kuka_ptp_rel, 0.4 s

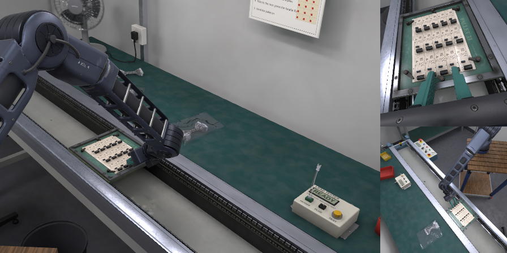R joints -72 55 -20 92 -96 -61 -136, 437 704 33, -52 52 -68, 71 71 0, 30. Camera 628 -466 853, -1 86 -51, 100 3 3

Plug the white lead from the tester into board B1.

PTP_REL {A1 0.19, A2 -0.01, A3 0.14, A4 -0.10, A5 -0.07, A6 -0.27, A7 0.04}
